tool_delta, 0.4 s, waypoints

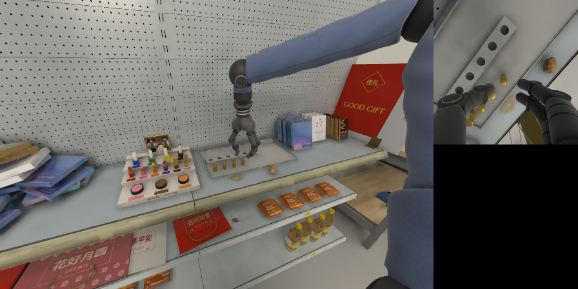R 129 362 603, 9 100 -3, 80 -9 -59, 44, tips 0 -34 177, 15 32 178, -15 32 178. Base. Head -18 28. Camera 451, 0 47 88, 100 0 0

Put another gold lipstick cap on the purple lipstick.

R500493535503500500469t500517500i500483500m500483500 B500500500
